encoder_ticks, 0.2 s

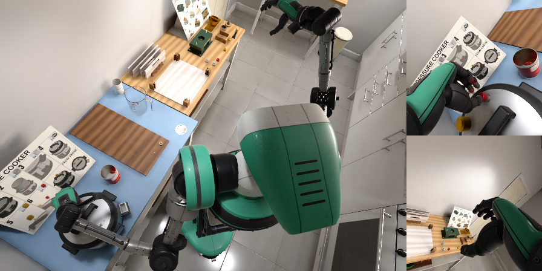R joints 83 35 -28 103 55 -90 24, 518 -147 1506, 47 18 -86, 81 30 51, 77, tips 15 1 124, 21 92 126, 4 93 125, -13 93 121, -27 93 108. L joints -45 14 80 110 67 -70 -30, 71 654 1033, 3 7 -100, -87 -49 -6, 15, tips 15 -31 124, 21 -62 125, 3 -61 125, -12 -56 121, -28 -58 109. Torso joints 420. Base. Camera -162 290 1986, 43 -19 -88, -18 -98 13
2995,2444,1732,3215,2676,1023,2316,77,15,1,124,21,92,126,4,93,125,-13,93,121,-27,93,108,1535,2204,2964,3304,2807,1256,1706,15,15,-31,124,21,-62,125,3,-61,125,-12,-56,121,-28,-58,109,420,0,0,2048

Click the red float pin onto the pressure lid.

2995,2444,1732,3216,2676,1023,2316,76,15,1,124,21,92,125,4,93,125,-13,92,122,-28,94,108,1544,2230,2952,3284,2797,1260,1716,28,15,-25,124,21,-69,125,3,-68,125,-12,-65,121,-28,-66,109,420,0,0,2048
